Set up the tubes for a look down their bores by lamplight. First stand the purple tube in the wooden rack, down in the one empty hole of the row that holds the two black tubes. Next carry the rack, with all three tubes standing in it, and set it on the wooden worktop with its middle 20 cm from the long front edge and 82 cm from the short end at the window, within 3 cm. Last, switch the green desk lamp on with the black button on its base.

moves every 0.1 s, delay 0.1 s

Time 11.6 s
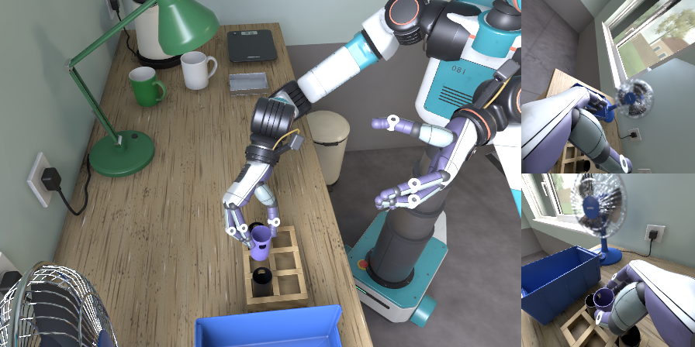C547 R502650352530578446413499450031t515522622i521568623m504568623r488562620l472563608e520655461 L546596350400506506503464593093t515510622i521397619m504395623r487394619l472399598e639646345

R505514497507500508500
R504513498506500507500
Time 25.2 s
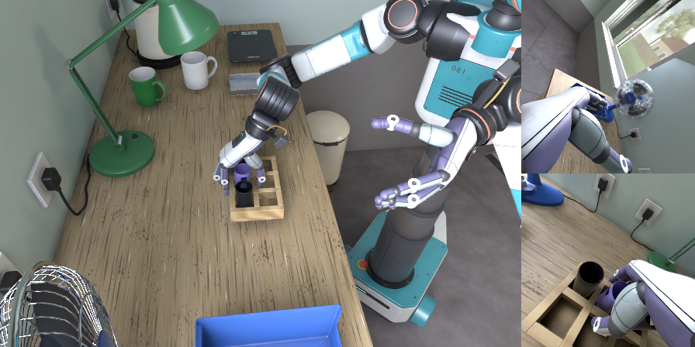C547 R491666404515598484402513485058t515511623i520585623m503585623r487584620l472583606e515647492 L546596350400506506503464593093t515510622i521397619m504395623r487394619l472399598e639647345

R489499554l500499500 L501500500
R490499551l500498500
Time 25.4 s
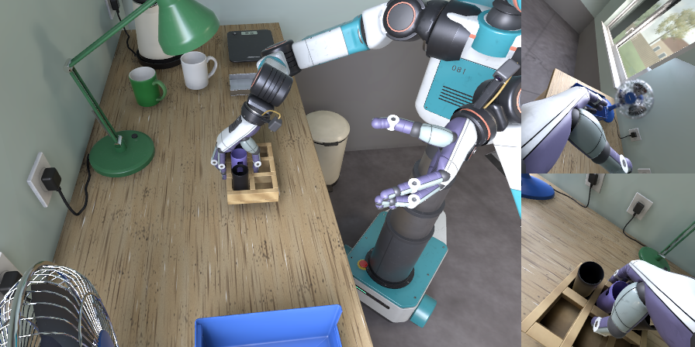C547 R488666413515598484402513485058t515511623i521585623m503585623r488584620l472583606e515645498 L546596350400506506503464593093t515510622i521397619m504395623r487394619l472398598e639647345

R491498547e513475548
R492498546e522495538
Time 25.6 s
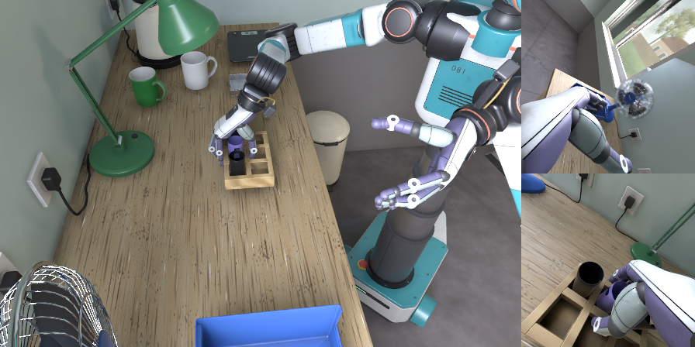C547 R486666424515598484402513485058t515511623i521585623m504585623r488585620l472583606e517639511 L546596350400506506503464593093t515510622i521397619m504395623r487394619l472399598e639647345

R491498547l500502500e528511530
R491502545l500503499e530517525
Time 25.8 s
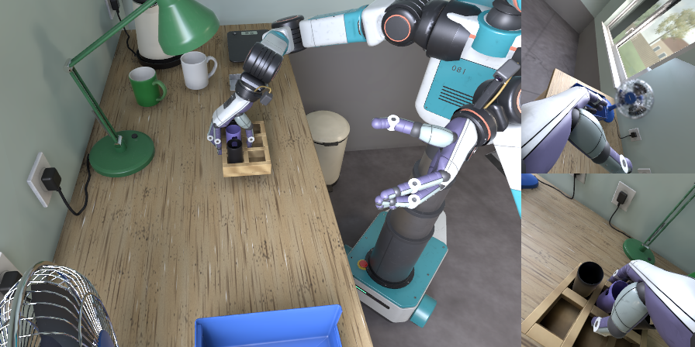C547 R484665433516598484402513485058t515511623i522585623m504585623r488585620l472583606e522637520 L546596350400506506503464593093t515510622i521397619m504395623r487394619l472398598e639647345

R492508538e527517518
R495514524t502543485r500494500l500498501e520513511
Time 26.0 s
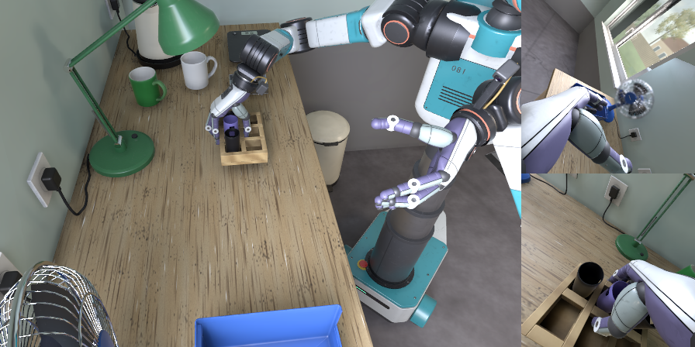C547 R481667444516598484402513485058t514512623i522585623m504585623r488585620l472586605e531642528 L546596350400506506503464593093t515510622i521397619m504395623r487394619l472398598e640647345

R499517511
R500515502
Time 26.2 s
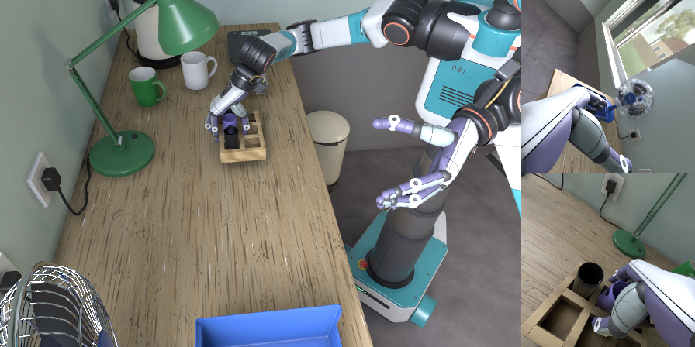C547 R481671447515598484402513485058t514511623i522585623m504585623r488585620l472585606e534645529 L547596350400506505503464593093t515510622i521397619m504395623r487394619l472398598e640647345

R500511500
R500505501
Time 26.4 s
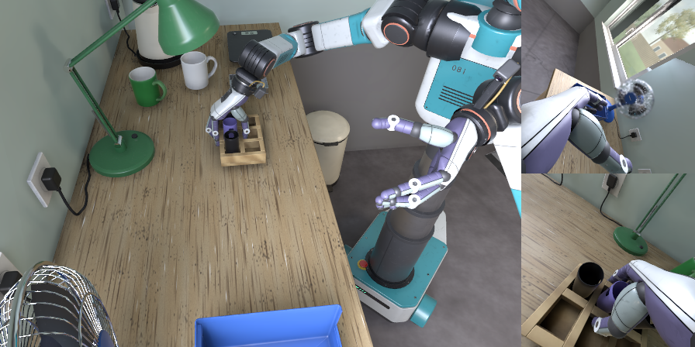C547 R481673447516598485402513485058t514511623i522585623m504585623r488585620l472584606e535645529 L546596350400506506503464593093t515510622i521397619m504395623r487394619l472398598e640647345

Rt504543485
hold
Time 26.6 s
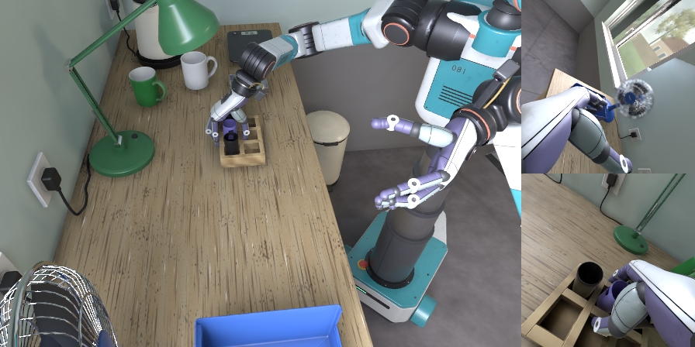C547 R481674447515598485402513485058t514511623i522585623m504585623r488585620l472584606e535646529 L546596350400506506503464593093t515510622i521397619m504395623r487394619l472399598e639647345

R500500500
Rt503542486i499475498
R501500499t501521496i499488500m500492499r500497500l500499500
R501499499t499500500i501500500m500501500r500501500l500501500
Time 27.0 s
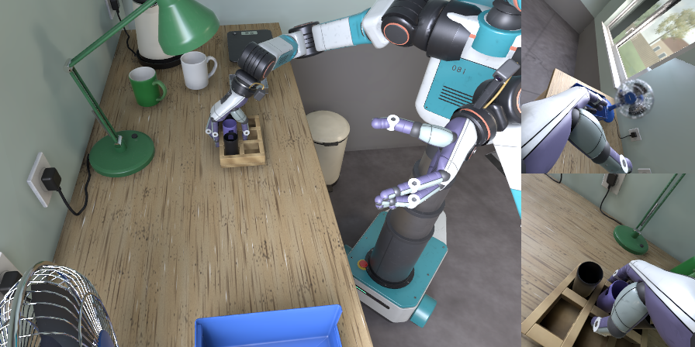C547 R481674447516598485402513485059t515511623i522585623m504585623r488585620l472584606e535646529 L546596350400506506503464593093t515510622i521397619m504395623r487394619l472398598e639647345

Rt500499500i500501500
Rm500501500r500501500
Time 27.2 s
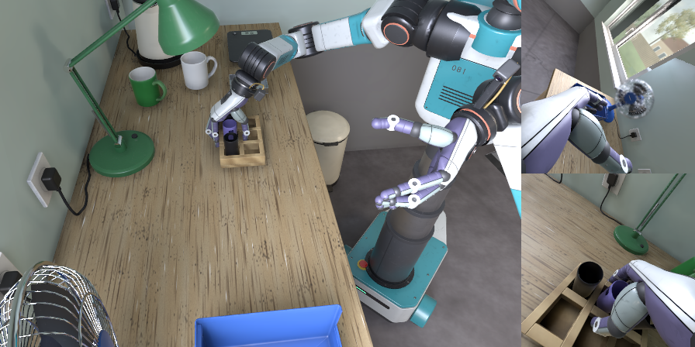C547 R481674447516598485402514485061t515509623i522586623m504586623r488585620l472584606e535646529 L546596350400506506503464593093t515510622i521397619m504395623r487394619l472398598e639647345

R501496501t500501500i500501500m500501500r500501500l500502500 L502499501
R500491501t499500500i500501500m500502500r500502500l500502499
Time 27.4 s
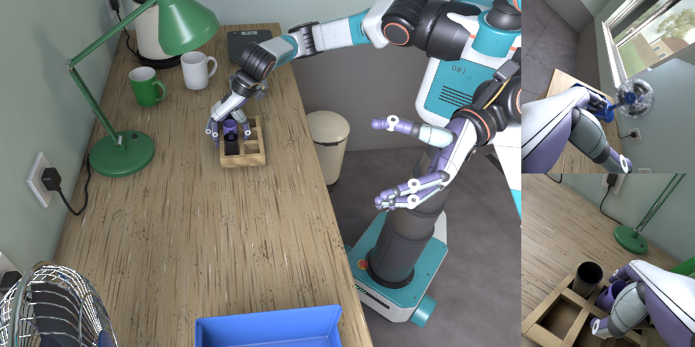C547 R481674447516598485402513485063t515509623i522587623m504587623r488586620l472585606e535646529 L546596350400506506503464593093t515510622i521397619m504395623r487394619l472399598e639647345

R499482499t500495499i500505499m500505500r500506500l500505498 L500500499
R499472499t500491499i500508499m500508500r500509500l500507497
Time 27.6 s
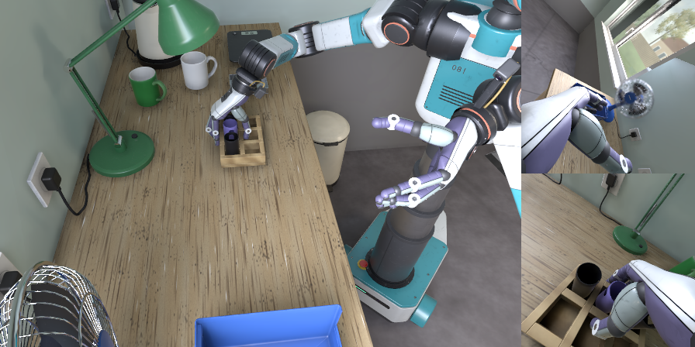C547 R481672447516598485402513485064t515508623i522587623m504587623r488587620l472586605e535645530 L547596350400506506503464593093t515510622i521397619m504395623r487394619l472398598e640647345

R493467502497501501500t500489499i500510498m500510500r500510500l499509497
R482468506493502504500i500508498m500509500r500508500l499507497
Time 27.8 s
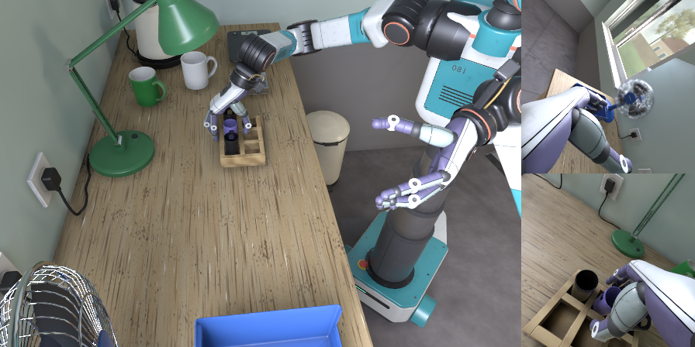C547 R481666447515598485402513485072t515505622i522591622m504591623r488591620l473590604e532643529 L546596350400506506503464593093t515510622i521397619m504395623r487394619l472399598e639647345

R467475509490504508500m500505500r500506500
R454485511489506511500i499501500m500501500r500502500l500502499
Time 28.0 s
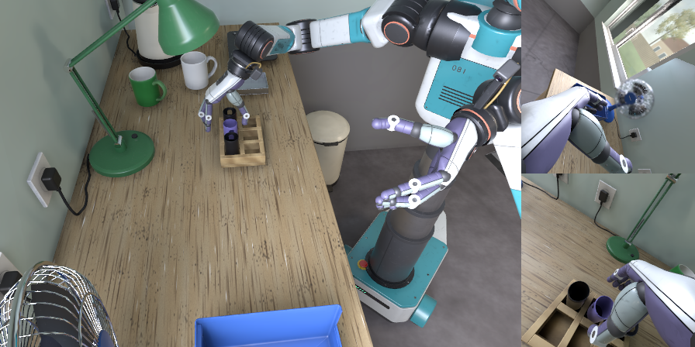C547 R477659448513597480401510486084t515498622i522597621m504597623r488597620l472595602e532643528 L546596350400506506503464593093t515510622i521397619m504395623r487394619l472398598e639647345

R446494510490506513500i499499500r500499500e502507497
R444501508493506515500
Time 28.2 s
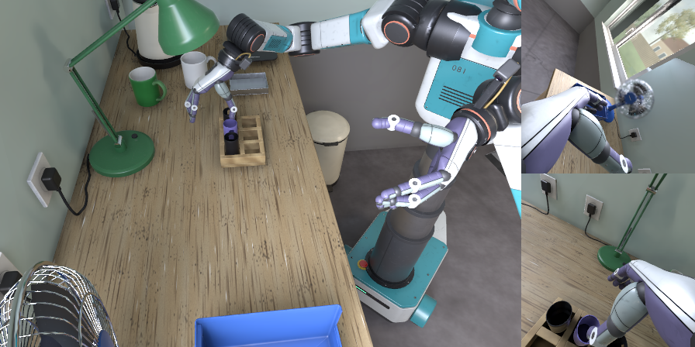C547 R464655450502595469400499491087t515497622i521599621m504599623r488600620l472597601e532645527 L546596350400506506503464593093t515510622i521397619m504395623r487394619l472398598e639647345

R444507507496506516500i500499500 L500499500
R444511506498505515500
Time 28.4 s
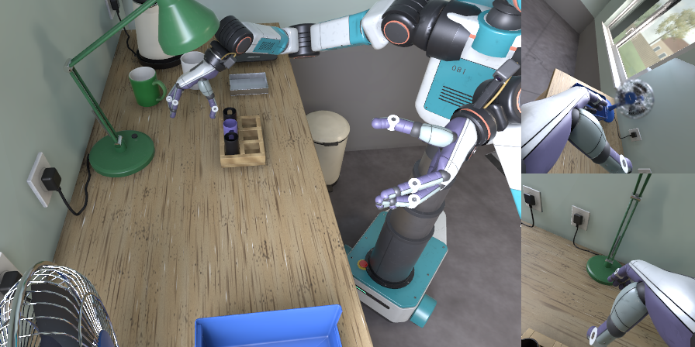C547 R454655451493594465401491494086t515497622i521598621m504599623r488598620l472597601e532646526 L546596350400506506503464593093t515510622i521397619m504395623r487394619l472398598e639647345

R449513505499504514500
R456512503499504513500
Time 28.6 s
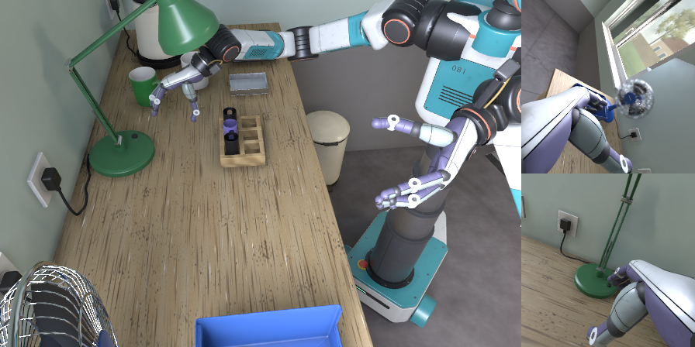C547 R438658452479591464403477499086t515497622i521597621m504599623r488598620l472597601e530647522 L546596350400506506503464593093t515510622i521397619m504395623r487394619l472399598e639647345

R468510502500503510500
R479506501500502507500
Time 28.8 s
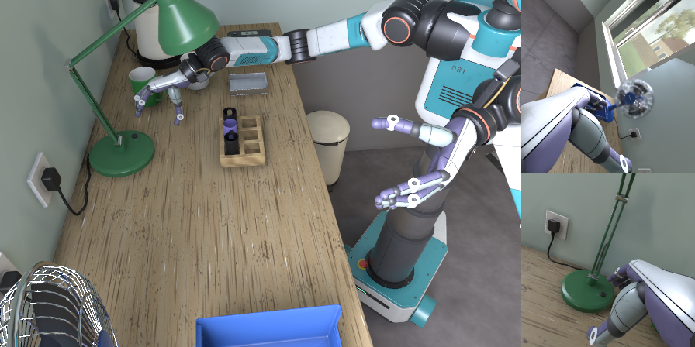C547 R431660452473589464404471501086t515497622i521597621m504599623r488598620l472597601e529648521 L546596350400506506503464593093t515510622i521397619m504395623r487394619l472399598e639647345

R489503501500501504500
hold
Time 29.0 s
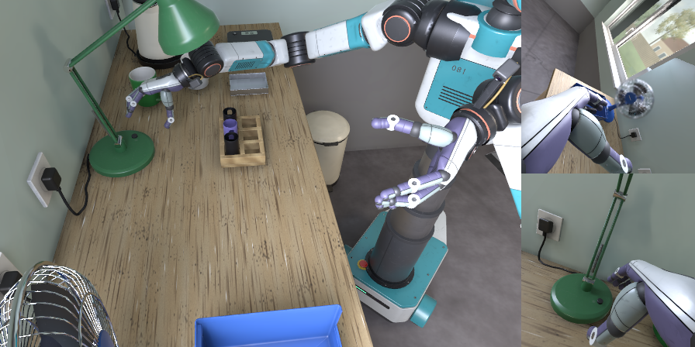C547 R425662452467587464406466502086t515497622i521597621m504599623r488598620l472597601e528649518 L546596350400506506503464593093t515510622i521397619m504395623r487394619l472399598e639647345

R500500500
hold
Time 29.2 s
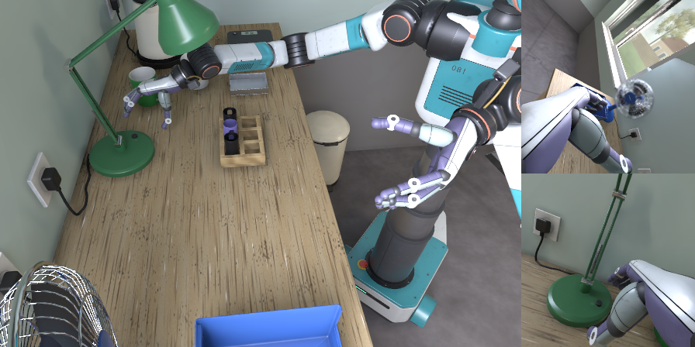C547 R424662453466587464406465503086t515497622i521597621m504599623r488598620l472597601e528649518 L546596350400506506503464593093t515510622i521397619m504395623r487394619l472398598e639647345

hold
hold
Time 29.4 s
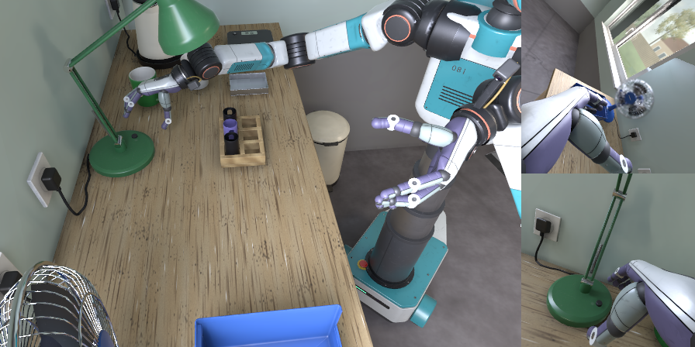C547 R424662452466587465406465503086t515497622i521597621m504599623r488598620l472597601e528649518 L546596350400506506503464593093t515510622i521397619m504395623r487394619l472398598e639647345

Rt505503501i500503499
Rt531519502i501514495m500509499r499504499l500501500
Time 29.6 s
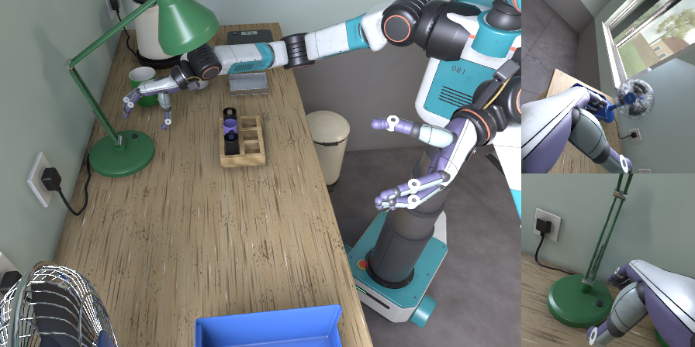C547 R424662452466587464406465502086t515497622i521597621m504599623r488598620l472597601e528649518 L546596350400506505503464593093t515510622i521397619m504395623r487394619l472398598e639647345

Rt554547490i504530485m500520496r498514495l498505497 L500500500
R500500501t554572471i505535478m501540484r497528487l494510494
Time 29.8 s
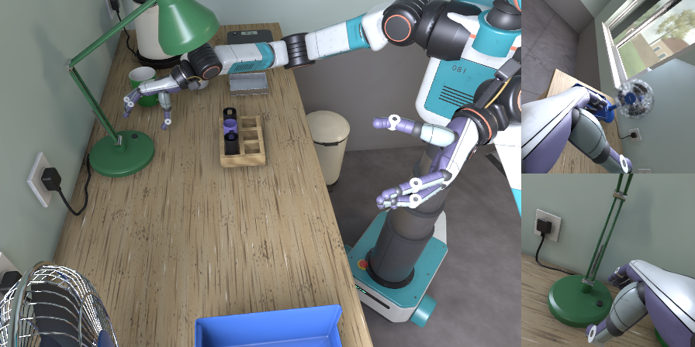C547 R425662452466587464406465502085t523500623i521601620m504600623r488599620l472597601e528649518 L547596350400506505503464593093t515510622i521397619m504395623r487394619l472399598e640647345

Rt523583455i505528477m501540478r496532481l490519484
Rt490568458m501527483r497526482l491518483
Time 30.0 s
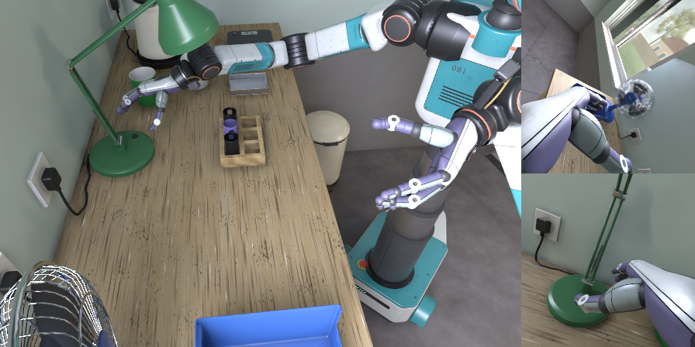C547 R424662452466587465406465503071t567536615i524624608m504619619r486612615l470601599e528649518 L547596350400506506503464593093t515510622i521397619m504395623r487394619l472398598e640647345

Rt478540475i501507492l494513486 L500500500
Rt485515492i499499501m500501499
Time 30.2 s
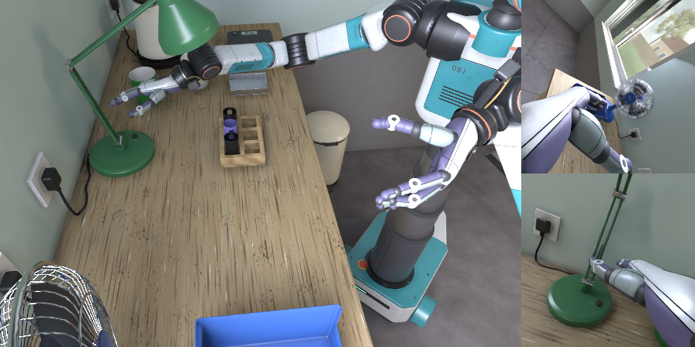C547 R424662452466587465406465503039t573587584i527638596m504643604r484632602l463615588e528649518 L546596350400506506503464593093t515510622i521397619m504395623r487394619l472398598e639647345

Rt494496504i493479518m499481513r500494505l499501499 L501499500
Rt494479511i490448529m499437520r501459520l501486512
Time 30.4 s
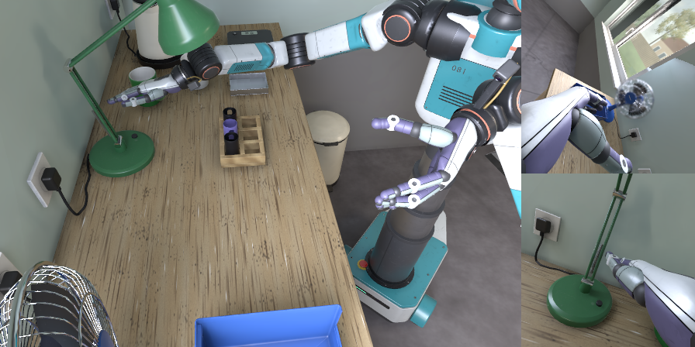C547 R424662452466587465406465503026t559602575i527639594m505646602r483637598l461620582e528649518 L546596350400506506503464593093t515510622i521397619m504395623r487394619l472399598e639647345

Rt484465512i493424523m500408501r505416509l509446520
Rt472456503i497432509m502414474r507407480l516422502
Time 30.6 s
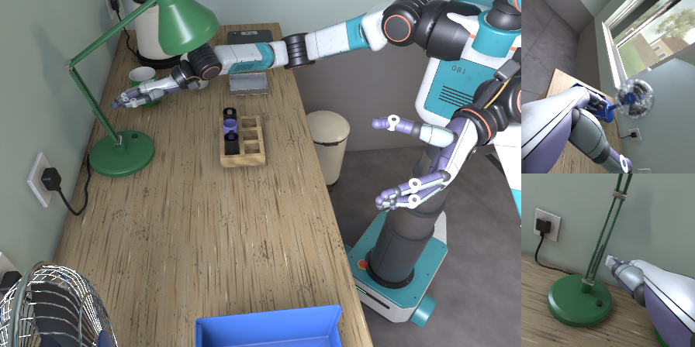C547 R425662452466587464406465503011t556596581i520620611m504625616r483627606l461618584e528649518 L546596350400506506503464593093t515510622i521397619m504395623r487394619l472398598e639647345

Rt471462494m503449469r507435466l517429477
Rt479474494r504473472
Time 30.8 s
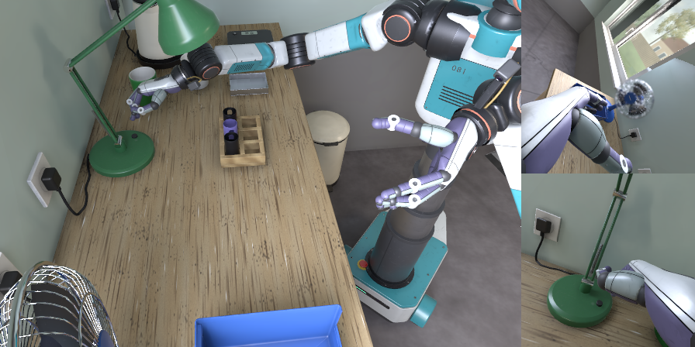C547 R425662452466587464406465503000t543572587i517569623m504557612r487561612l464571602e528649518 L546596350400506506503464593093t515510622i521397619m504395623r487394619l472398598e639647345

Rt490489497m501494492r501493489l509488481
Rt495497497m501497494r501496492l502497493
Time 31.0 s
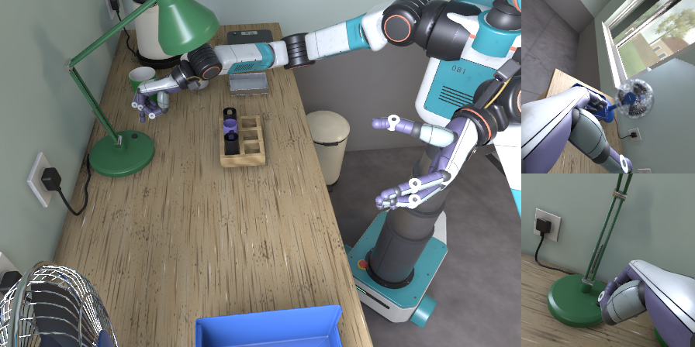C547 R425662452466587464406465503000t527549584i517554621m506540593r491535586l479535578e528649518 L546596350400506506503464593093t515510622i521397619m504395623r487394619l472398598e639647345

R496502499t498498499i500497499r500498493
R490506498m500499497
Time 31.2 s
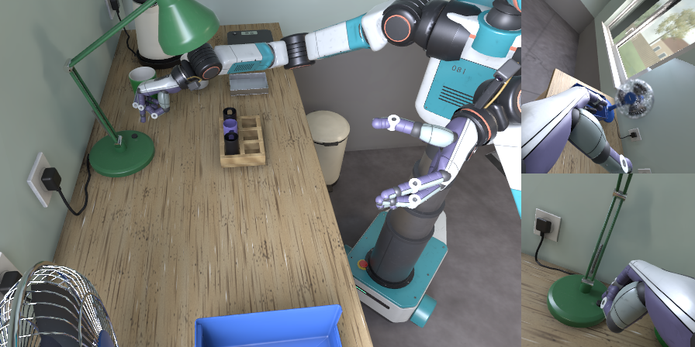C547 R425662452466587464406465503000t523546582i517552620m506537590r491533583l480532572e528649518 L546596350400506506503464593093t515510622i521397619m504395623r487394619l472398598e639647345

R484511497t499499499r500500498
R480518497t499500499i500499500
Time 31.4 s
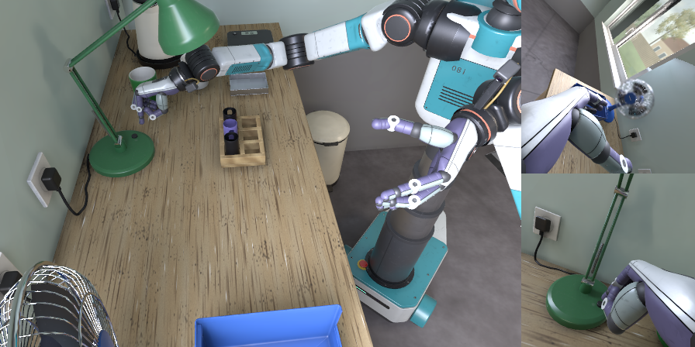C547 R422664452466587465406465503000t522545581i518551620m506537588r491532578l481532571e527649517 L546596350400506506503464593093t515510622i521397619m504395623r487394619l472398598e639647345

R483521496e493501488
R492519496e497503492
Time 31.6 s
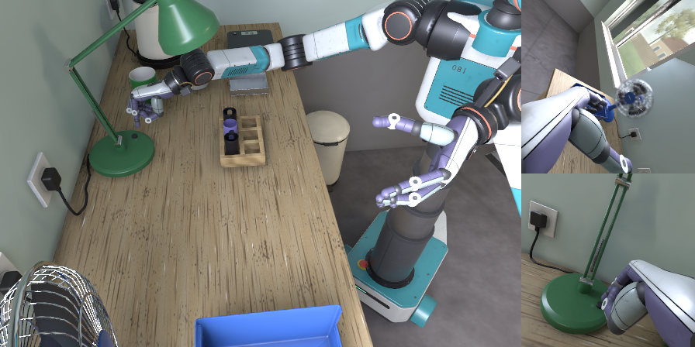C547 R418667452466587464406465503000t522545580i518550619m506537588r491532578l481532571e525649514 L547596351400506506503464593093t515510622i521397619m504395623r487394619l472399598e639647345

R498513499
R501509500 L501499501
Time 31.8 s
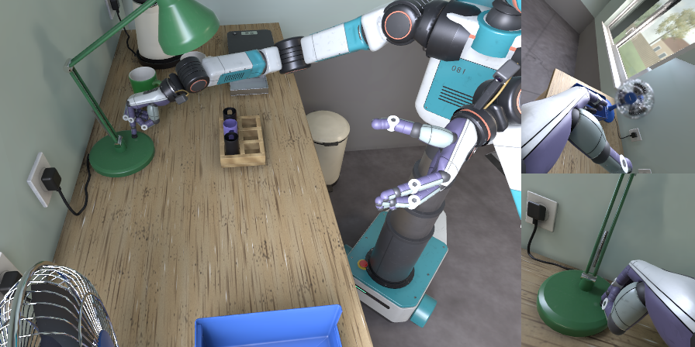C547 R416673450466587464406465502000t521545580i518550619m506537588r491532578l481532571e524650511 L546596350400506506503464593093t515510622i521397619m504395623r487394619l472399598e639647345

R501506500
R501506500
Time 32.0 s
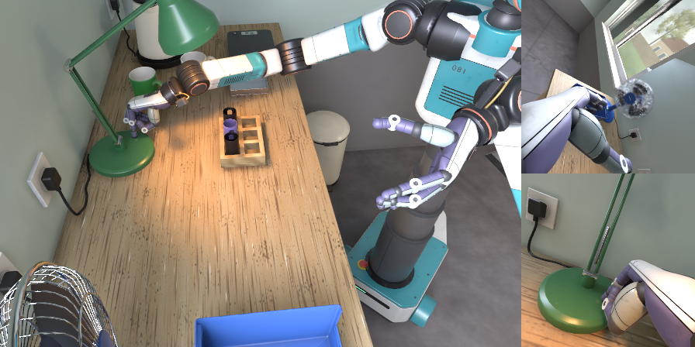C547 R416673450466587464407464503000t521545580i518550619m506537588r491532578l481532571e524650511 L547596350400506506503464593093t515510622i521397619m504395623r487394619l472399598e639647345

R501507501 L499500501
hold
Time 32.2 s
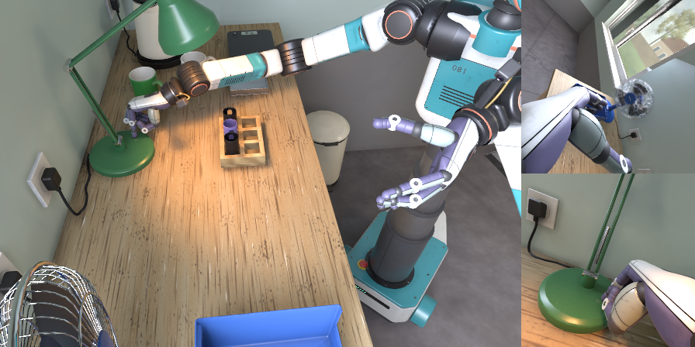C547 R416673450466587464407464503000t521545580i518550619m506537588r491532578l481532571e524650511 L547596350400506506503464593093t515510622i521397619m504395623r487394619l472399598e639647345

R500502501i500499500
R500494501
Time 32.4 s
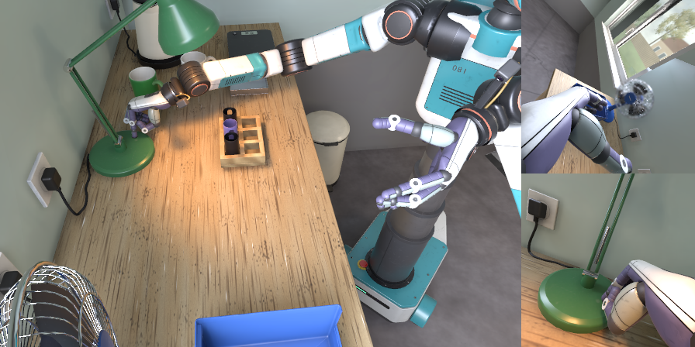C547 R416673450465587464407464503000t521545580i518550619m506537588r491532578l481532571e524650511 L547596350400506506503464593093t515510622i521397619m504395623r487394619l472398598e639647345

R508480501501500500500
R521465501501500502500
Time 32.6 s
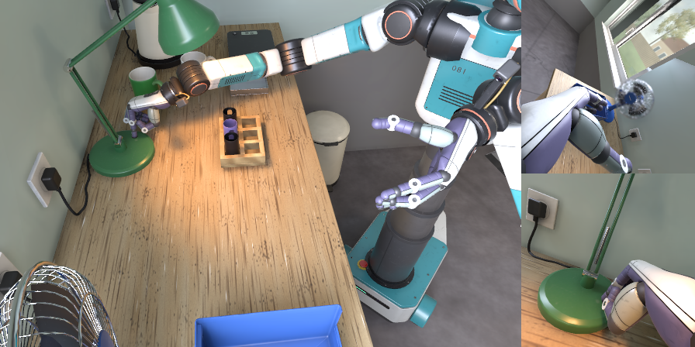C547 R416673450466587465407465503000t521545580i518550619m506537588r491532578l481532571e524650511 L546596350400506506503464593093t515510622i521397619m504395623r487394619l472399598e639647345

R535458502502499503500
R544459502504499504500
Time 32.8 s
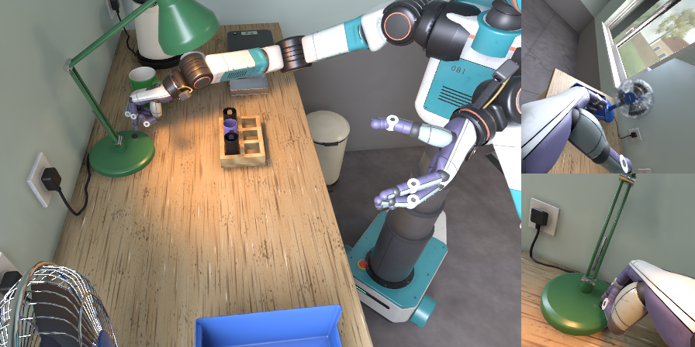C547 R422663451464587465407463502000t521545580i518550619m506537588r491532578l481532571e527648518 L546596350400506506503464593093t515510622i521397619m504395623r487394619l472398598e639647345

R548461502504499505500
R548463502503499504500
